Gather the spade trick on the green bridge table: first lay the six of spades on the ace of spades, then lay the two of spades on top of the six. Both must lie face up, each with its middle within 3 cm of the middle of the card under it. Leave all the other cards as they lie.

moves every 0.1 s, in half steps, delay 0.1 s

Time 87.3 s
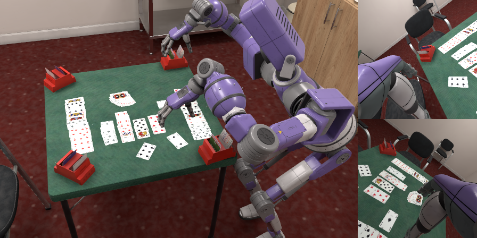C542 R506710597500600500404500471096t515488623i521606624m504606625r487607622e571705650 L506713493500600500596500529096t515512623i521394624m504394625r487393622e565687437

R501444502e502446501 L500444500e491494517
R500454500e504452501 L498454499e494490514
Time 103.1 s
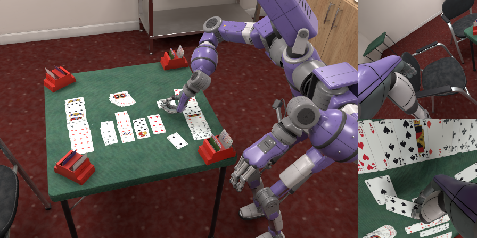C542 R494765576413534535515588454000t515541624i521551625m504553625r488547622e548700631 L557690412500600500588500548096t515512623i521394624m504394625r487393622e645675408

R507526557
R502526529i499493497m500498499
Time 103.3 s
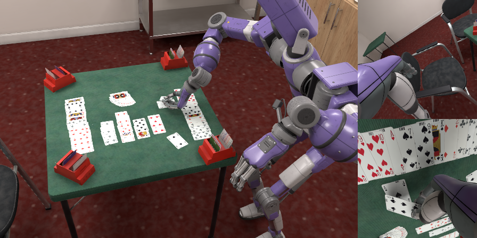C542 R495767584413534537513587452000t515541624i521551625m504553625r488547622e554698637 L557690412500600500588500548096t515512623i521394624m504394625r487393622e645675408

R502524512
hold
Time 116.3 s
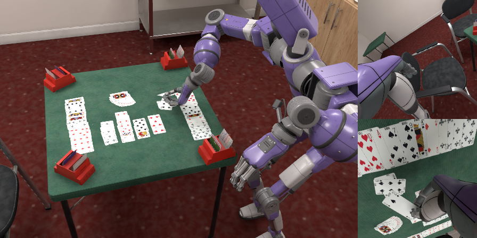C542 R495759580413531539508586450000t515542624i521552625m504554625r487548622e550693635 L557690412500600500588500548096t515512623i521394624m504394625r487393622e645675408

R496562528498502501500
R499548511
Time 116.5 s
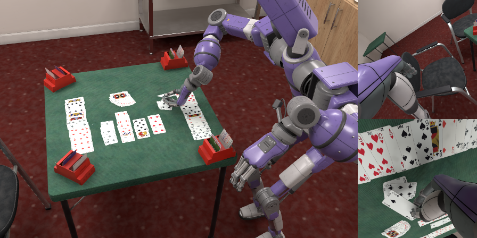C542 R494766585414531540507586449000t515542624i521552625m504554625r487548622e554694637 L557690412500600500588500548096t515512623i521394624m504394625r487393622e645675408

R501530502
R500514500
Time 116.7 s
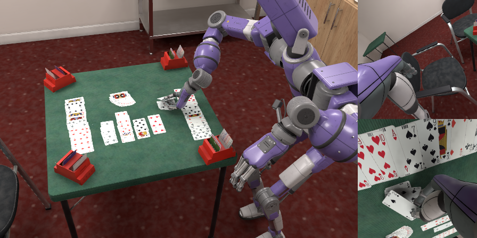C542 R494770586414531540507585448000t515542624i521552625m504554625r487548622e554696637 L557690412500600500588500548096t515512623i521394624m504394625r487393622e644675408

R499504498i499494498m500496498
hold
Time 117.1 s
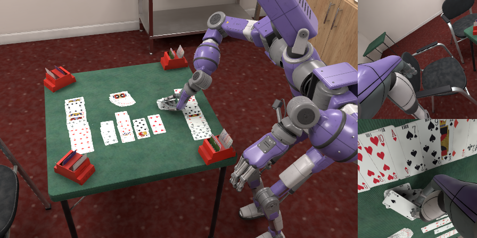C542 R494771586414531540507585448000t515542624i521553625m504554625r487548622e554697636 L557690412500600500588500548096t515512623i521394624m504394625r487393622e644675408

R500504500t500503499i500498499m500499499
R500504500494500502500t500499500i500501500m500501500r500501500
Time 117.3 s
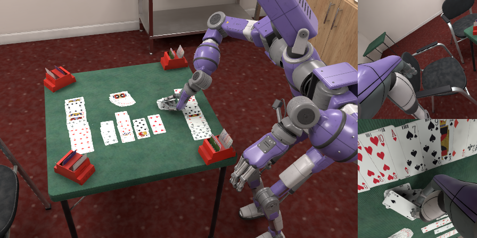C542 R494771586414531540507585448000t515542624i521553625m504554625r487548622e554697636 L557690412500600500588500548096t515512623i521394624m504394625r487393622e644675408

R501500502488500502500t500499500i501502500m500502500r500502500
R501498502482500503500t500498500i500502500m500502500r500503500
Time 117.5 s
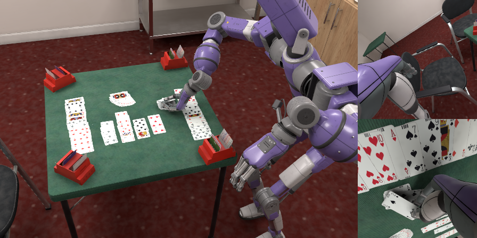C542 R494772586414531539506584446000t515541624i521554626m504555625r487549622e554697637 L557690412500600500588500548096t515512623i521394624m504394625r487393622e644675408

R499498498478500504500t500498500i500502500m500503500r500503500
R500498492478500503500t500494500i500505500m500506500r500507500
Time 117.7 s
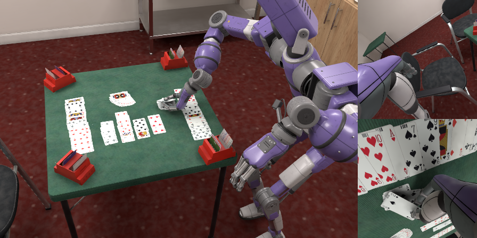C542 R494772586413533537505580441001t515540624i521555625m504556625r487551622e556696638 L557690412500600500588500548096t515512623i521394624m504394625r487393622e644675408

R499498484480498502500t500489500i500510500m500511501r500513500
R495496470484500503500t500484500i500515500m500514500r500518501
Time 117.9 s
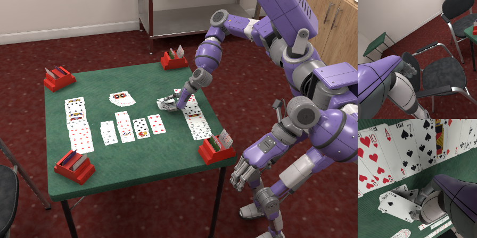C542 R494772585413534535504577436004t515538624i521556625m504558625r487553621e557696639 L557690412500600500588500548096t515512623i521394624m504394625r487393622e644675408

R493492456488500502500t500482500i500518500m500517500r500519500e481504485
R491480450t500481500i500518500m500518500r500518500
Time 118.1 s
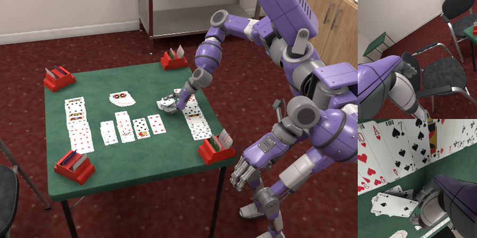C542 R494771581413536533504572430026t515527624i521567625m504569625r487566622e557696639 L557690412500600500588500548096t515512623i521394624m504394625r487393622e644675408

R492466454t500483500i500516500m500516500r500513500
R496452466m500509500r500512500
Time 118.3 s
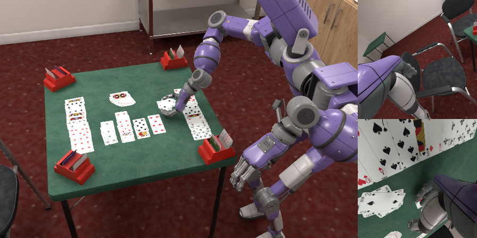C542 R493770577413537532504571429043t515519625i521576626m504577625r487574622e554696637 L557690412500600500588500548096t515512623i521394624m504394625r487393622e644675408

R497438476
R496422474
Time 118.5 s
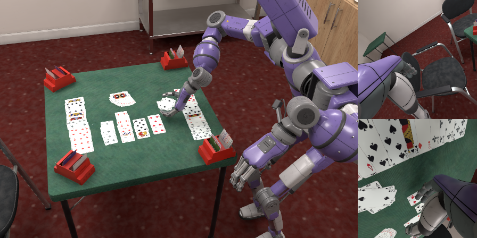C542 R493763572413537532504571429062t515509625i521585626m504586625r487584622e553696636 L557690412500600500588500548096t515512623i521394624m504394625r487393622e644675408

R494414466
R493428464
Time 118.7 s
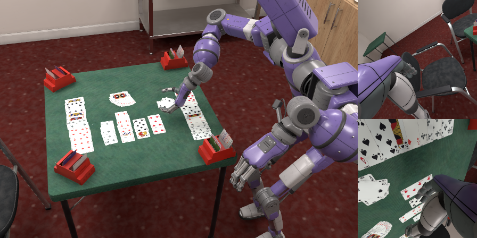C542 R492757571413537532504571429063t515508625i521586626m504586625r487586622e552694636 L557690412500600500588500548096t515512623i521394624m504394625r487393622e645675408

R496452472
R498478486
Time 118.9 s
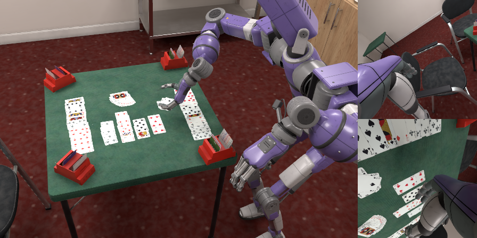C542 R491748566413537532504571429063t515508624i521586626m504586625r487586622e550692635 L557690412500600500588500548096t515512623i521394624m504394625r487393622e645675408

hold
R500500500
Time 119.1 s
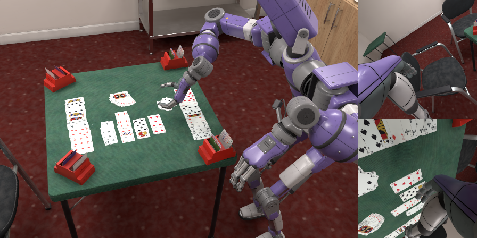C542 R491746565413537532504571429063t515508624i521586626m504586625r487586622e549691634 L557690412500600500588500548096t515512623i521394624m504394625r487393622e645675408

hold
hold
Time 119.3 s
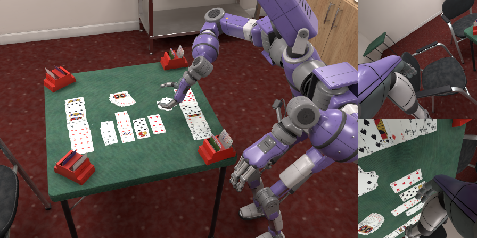C542 R491746565413537532504571429063t515508624i521586626m504586625r487586622e549691634 L557690412500600500588500548096t515512623i521394624m504394625r487393622e645675408

R500500500
hold
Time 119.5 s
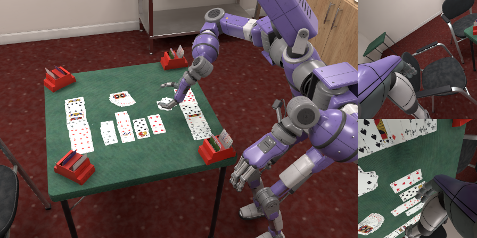C542 R491746565413537532504571429063t515508624i521586626m504586625r487586622e549691634 L557690412500600500588500548096t515512623i521394624m504394625r487393622e645675408

hold
hold
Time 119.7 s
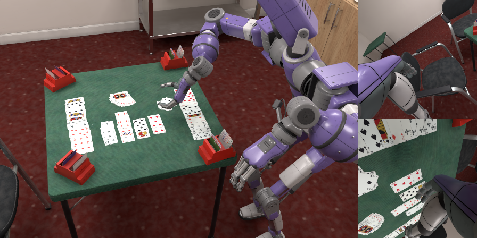C542 R491746565413537532504571429063t515508624i521586626m504586625r487586622e549691634 L557690412500600500588500548096t515512623i521394624m504394625r487393622e645675408

hold
hold
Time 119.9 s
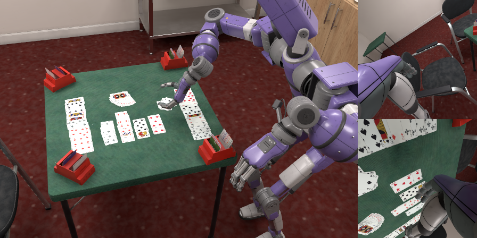C542 R491746565413537532504571429063t515508624i521586626m504586625r487586622e549691634 L557690412500600500588500548096t515512623i521394624m504394625r487393622e645675408

done
